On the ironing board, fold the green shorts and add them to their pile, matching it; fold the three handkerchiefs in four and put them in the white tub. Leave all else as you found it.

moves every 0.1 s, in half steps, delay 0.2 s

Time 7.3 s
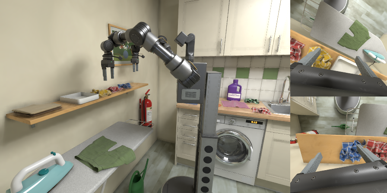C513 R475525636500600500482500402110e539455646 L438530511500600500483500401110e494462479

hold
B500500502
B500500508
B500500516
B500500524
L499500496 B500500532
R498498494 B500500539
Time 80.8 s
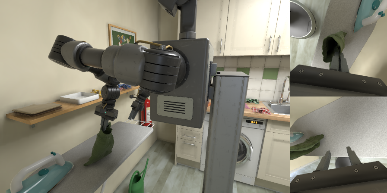C513 R475601506456588483530532590051e542510560 L442588441474596506406473523004e429490395

L472468515505476494500
L472468515505474494500
L473468514505474494500
L473470514504474492500
L473472514504476492500e503476498
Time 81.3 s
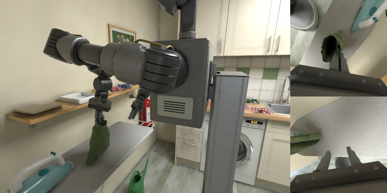C513 R475601506456588483530532590051e542510560 L434580444479598505402479501004e428486391

L476472515505476494500e507466500
L478472513505476494500e505472497
L478474513505474494500e501488494
L478474513505474494500e500492493
L481478511505476494500e499496496
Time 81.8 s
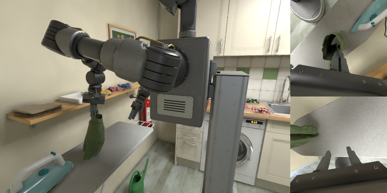C513 R475601506456588483530532590051e542510560 L427572448485599505404486477004e428480390

L487486506504486495500e499496496
hold
hold
hold
hold
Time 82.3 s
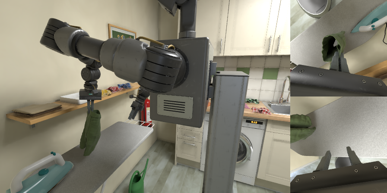C513 R475601506456588483530532590051e542510560 L424569450487599506406490467004e428479389

hold
hold
hold
hold
hold
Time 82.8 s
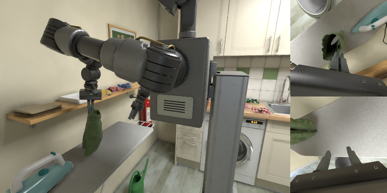C513 R475601506456588483530532590051e542510560 L424569450487599506406490467004e428479389

hold
hold
hold
hold
hold
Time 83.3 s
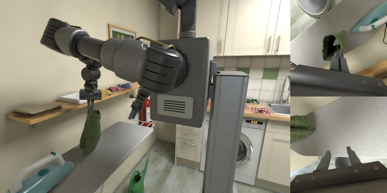C513 R475601506456588483530532590051e542510560 L424569450487599506406490467004e428479389

hold
hold
hold
hold
hold
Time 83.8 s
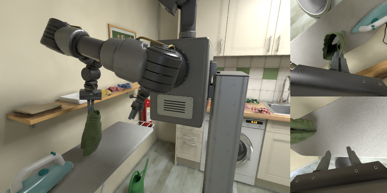C513 R475601506456588483530532590051e542510560 L424569450487599506406490467004e428479389

hold
hold
hold
hold
hold
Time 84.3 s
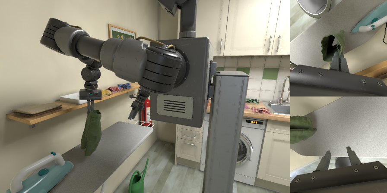C513 R475601506456588483530532590051e542510560 L424569450487599506406490467004e428479389

hold
hold
hold
hold
hold
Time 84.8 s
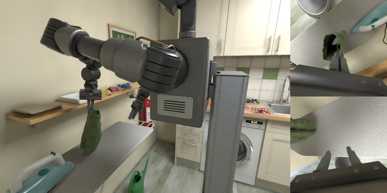C513 R475601506456588483530532590051e542510560 L424569450487599506406490467004e428479389

hold
hold
hold
hold
hold
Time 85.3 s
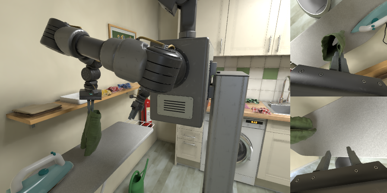C513 R475601506456588483530532590051e542510560 L424569450487599506406490467004e428479389

hold
hold
hold
hold
hold
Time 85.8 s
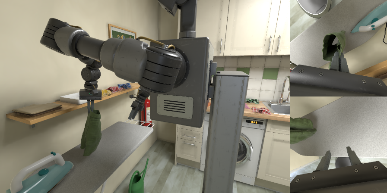C513 R475601506456588483530532590051e542510560 L424569450487599506406490467004e428479389

hold
hold
hold
hold
hold
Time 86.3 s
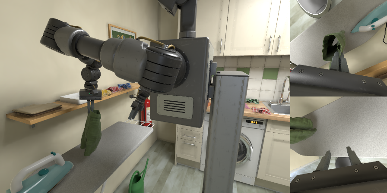C513 R475601506456588483530532590051e542510560 L424569450487599506406490467004e428479389

hold
hold
hold
hold
hold
hold
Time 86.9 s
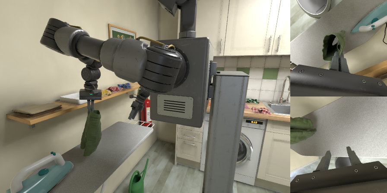C513 R475601506456588483530532590051e542510560 L424569450487599506406490467004e428479389

hold
L503514498501498502500
L505530497501498504500
L507538495502500506500
L509536496505500507500
L511534495505500507500
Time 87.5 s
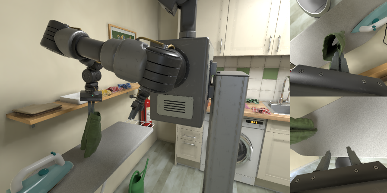C513 R475601506456588483530532590051e542510560 L425573449485599506407488466004e428482389

L513532494503500505500
L514532492502502503500
L516532491501504504500
L519532489501504504500
L524530488501504504500
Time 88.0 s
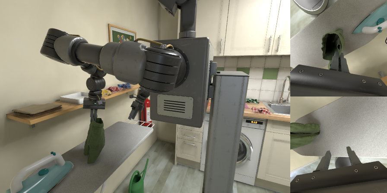C513 R475601506456588483530532590051e542510560 L428583448481598509407485467004e426489390

L525530487501504504500
L527528486501504504500e504514512
L530528486501504504500e504514512
L530528486500504503500e504518512
L528528485500504503500e503520510
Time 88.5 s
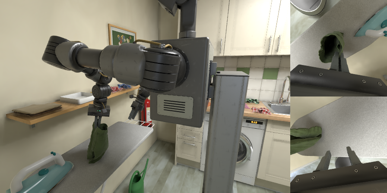C513 R475601506456588483530532590051e542510560 L435591445477597511406481470004e427493392

L528526485501506504500e503516508
L530526484499516506500
L530524484496526508500
L531524485491530509500
L533526484491530509500
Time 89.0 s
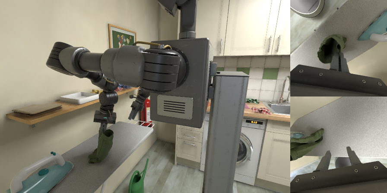C513 R475601506456588483530532590051e542510560 L443598441474596512405477480004e428498395

L534524483493532507500
L533522484494532509500
L533520484493532510500
L532518482491530509500
L532516482492526506500
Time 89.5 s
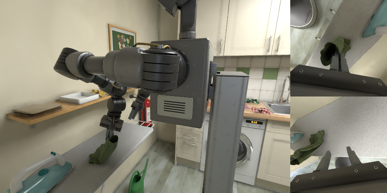C513 R475601506456588483530532590051e542510560 L451605437470594514405469509004e432503402

L533514484495520503500e517506527
L533512484495518503500e520506525
L533510484494518502500
L530508484494516502500
L527506486495516503500
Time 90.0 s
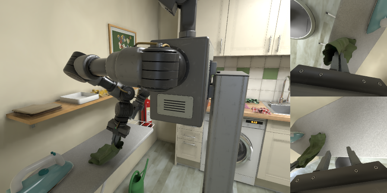C513 R475601506456588483530532590051e542510560 L460609433469594515411466531004e436506409

L519504492497510502500
hold
hold
L499498498
hold
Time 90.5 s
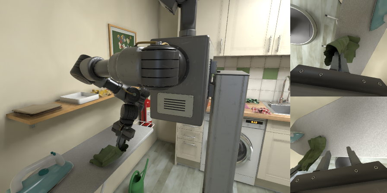C513 R475601506456588483530532590051e542510560 L465610431469594515415466540004e439508412

hold
R500494500 L502494499
R491496491502500499500
R475504471504502495500 L500498500
R460510457504502492497
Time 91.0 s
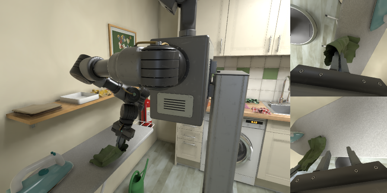C513 R474600506456588483530532590051e541509559 L465609430469594515415466540004e439507412

R452512453503502490500
R452512453503502490500
R458512454506502491500
R462512456506502491500e413494449
R462512456504502492500e421494448
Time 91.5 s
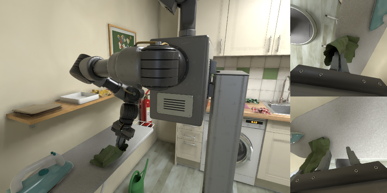C513 R464603495463592487534527590048e517510549 L465609430469594515415466540004e439507412

R460512454503502490500
R460514454503502490500
R460516454504502492497
R462516456504502492500
R464514457504502492500
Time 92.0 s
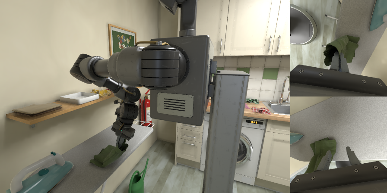C513 R453607483470595491537520591048e498510534 L465609430469594515415466540004e439507412

R464514457504502492500
R464516457504502492500
R467518457506502491500
R467520457506500491500
R466520458504500492500
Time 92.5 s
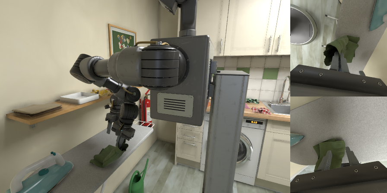C513 R443612471478597495540514590045e486513517 L465609430469594515415466540004e439507412

R467520457504502492500
R470520458504502492500e468510427
R470522458505502494497
R468520459505500494497
R470522458504500492497
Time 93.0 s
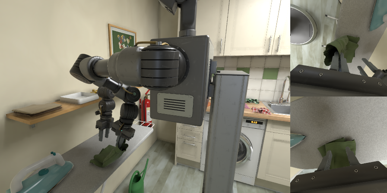C513 R435617459486599500542506590045e477517498 L465609430469594515415466540004e439507412

R471524459504502492500
R477520467504502495500
R487508482503500498500
hold
hold
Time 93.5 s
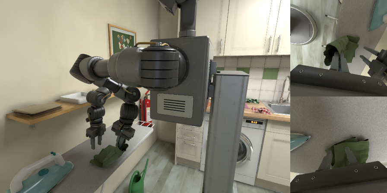C513 R428623449492600504543500590042e474522480 L465609430469594515415466540004e439507412

hold
hold
hold
R500504500
R500506500
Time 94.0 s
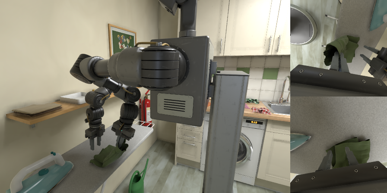C513 R428623449492600504543500590042e474522480 L465609430469594515415466540004e439507412

R501504502
hold
hold
hold
R502520499498500501500
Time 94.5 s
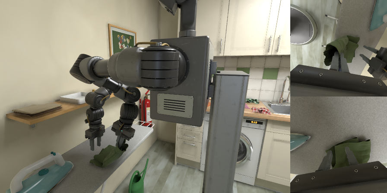C513 R428624449492600504543500590042e474523480 L465609430469594515415466540004e439507412

R503540498497500502500
R505546497498500504500e512544499
R503542498498500504500e512542499
R503536498498500504500
R503530498498500504500
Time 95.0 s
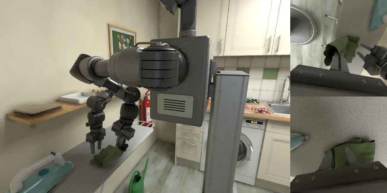C513 R428631449490599503543502590042e476531479 L465609430469594515415466540004e439507412

R502522496498500504500
R502514496498498504493
R500506497
R499502498500500500485
R498500497
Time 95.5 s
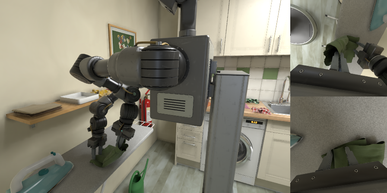C513 R429638448487599501542505591042e477534480 L465609430469594515415466540004e439507412

R499500496500500500490
R499500496500500500490
R499498496500500500494
hold
hold
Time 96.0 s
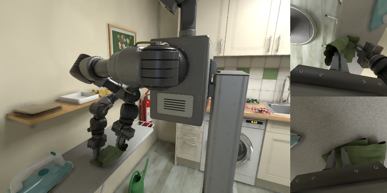C513 R428638447487599501542505591011e477535479 L465609430469594515415466540004e439507412

R500500500500500500494
R500500500500500500494
hold
hold
R500500500
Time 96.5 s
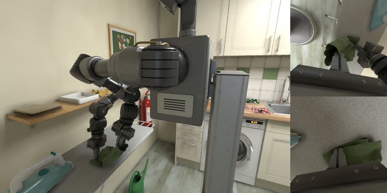C513 R428638447487599501542505591003e477535479 L465609430469594515415466540004e439507412

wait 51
R497498492497500502500
R494496487492500506500
R492496486489498505500
R494494485491498504500
R493494483491498504500
R493496483491498504500
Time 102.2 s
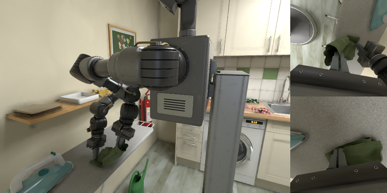C513 R427637445484599495541511590003e477535481 L465609430469594515415466540004e439507412

R493496483491500504500
R492496486491500504500
R494498492493500505500
hold
hold
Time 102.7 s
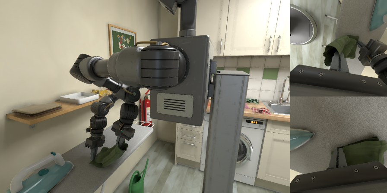C513 R425636441481597487540520589003e478535484 L465609430469594515415466540004e439507412

hold
R498498494500500500509
R497498492500500500516
R497500492
R498500494500500500513
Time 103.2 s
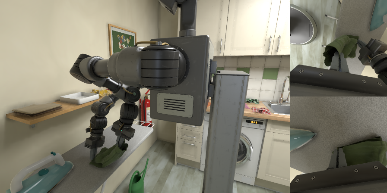C513 R424636439480597486540521589016e478535483 L465609430469594515415466540004e439507412

hold
R499496498
R500488500
R501480502498498501500
R502468506498498504500
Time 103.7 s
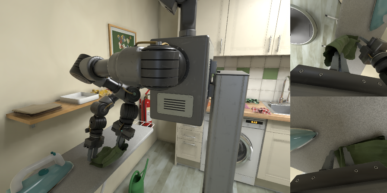C513 R424635439480597486540521589029e478535483 L465609430469594515415466540004e439507412

R501458509498500504504
R501454509
R505458511498500501500
R510462517498498504500
R514464527498498504503
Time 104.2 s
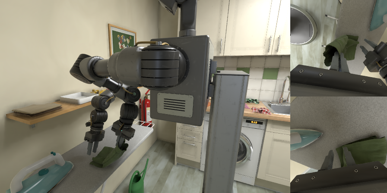C513 R425625441477596485539523589033e477528491 L465609430469594515415466540004e439507412

R519464541498500504500
R527466552498500504500
R531468561496500505500e528470578
R535470566498500504503e534468579
R537470569499498506500
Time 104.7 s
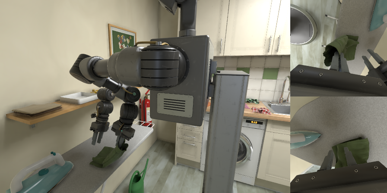C513 R430615452473595482537527589036e482521509 L465609430469594515415466540004e439507412

R537474569499498506500
R537480569498500504500
R536486565498500504500
R534488559499498506500
R534492552499498506504
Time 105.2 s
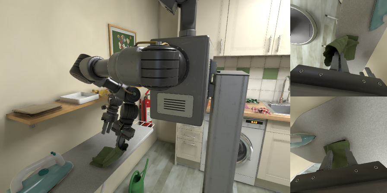C513 R440609471469593481535530589039e494516529 L465609430469594515415466540004e439507412

R537494549499500506500
R541494547499500506500
R544494545499498506500e557492546
R546494544500498507500
R547496543500500507500
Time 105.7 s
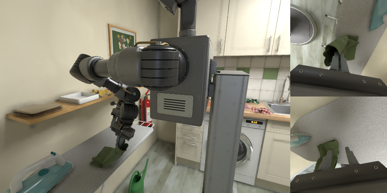C513 R450607485464591480533533589043e509515543 L465609430469594515415466540004e439507412

R552498542499500506500
R552498539497498507503
R550498536499498506500
R531500522
R510500507
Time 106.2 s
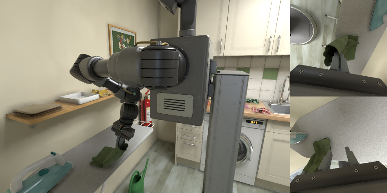C513 R463606496458588479529535589043e527516554 L465609430469594515415466540004e439507412

R499500498500500500500
hold
hold
hold
hold
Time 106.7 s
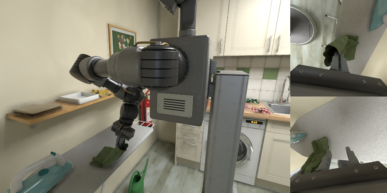C513 R464606497458588479529535589046e529516555 L465609430469594515415466540004e439507412

hold
L488494504497498495500
L474486508495496489500
L466484511495496486500
L465488513495496486500
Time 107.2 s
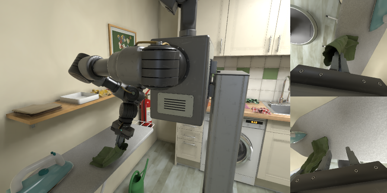C513 R465606497458588479529535589046e529516555 L463608431472595512413470539004e436505408

L466490511495494486500
L466492511495494486500
L466494511496494488500
L466498511495494489500
L465502513495494489500
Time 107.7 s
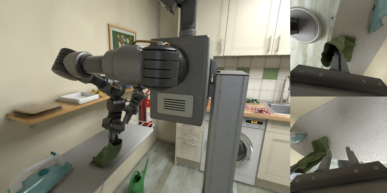C513 R465606497458588479529535589046e529516555 L453606434484598507408482536004e428502396

L465504513495496486500
L461508511496496488500e490502483
L461512511496496488500e495504489
L462516512496494488500
L464518511496494488500
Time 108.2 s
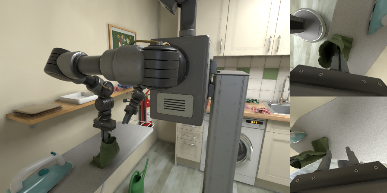C513 R465606497458588479529535589046e529516555 L443607437495600502406495532004e426503391

L465520510496496488500
L467518509496496488500
L470518509497496490500
L474520508497498492500
L476522507497500492500
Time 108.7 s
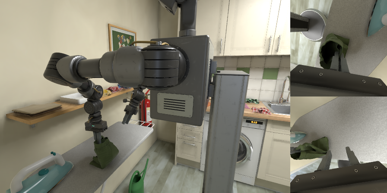C513 R465606497458588479529535589046e529516555 L434612440506600499404506528004e426508391

L476524507497500492500
L477526506499500491500
L477528506499500491500
L479528505497498492500
L483528504497498492500
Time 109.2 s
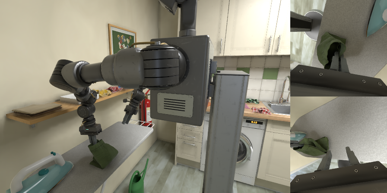C513 R465606497458588479529535589046e529516555 L427619442514599496405515528004e428514395

L492518503
L498506501
L500498500500500500500
hold
hold
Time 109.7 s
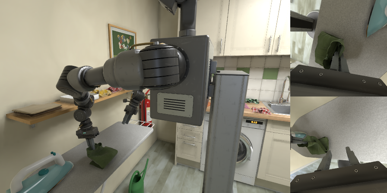C513 R465606497458588479529535589046e529516555 L425623443518598495405518527004e431518398

hold
hold
L500502500
L500504500
L502504499
hold
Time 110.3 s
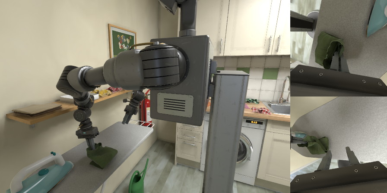C513 R465606497458588479529535589046e529516555 L425623443518598495405519527004e431519398

hold
L500502500
L493508500
L487516499
L484520499
L484522502
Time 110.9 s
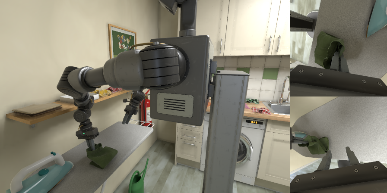C513 R465606497458588479529535589046e529516555 L424625443518598495405519527004e432521399

L484522502e516532513
L487520499e517532510
L492512499
hold
hold
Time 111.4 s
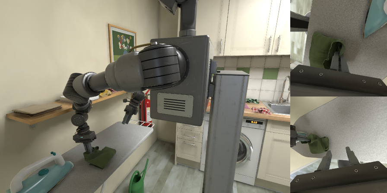C513 R465606497458588479529535589046e529516555 L420631443518598495406519527004e435527402

hold
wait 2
L497500500500500503510
L496500501502500506515
L494498502503500508500
L492498503502500506521
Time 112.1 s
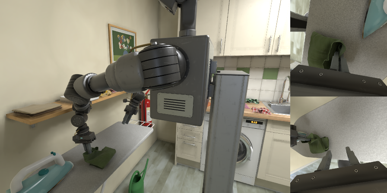C513 R465606497458588479529535589046e529516555 L420631443517598495405517527004e435527401

L490498503502500506500
L490498503503500508500
L485496503504500512500
L482492505505500514500
L477488506505500514500
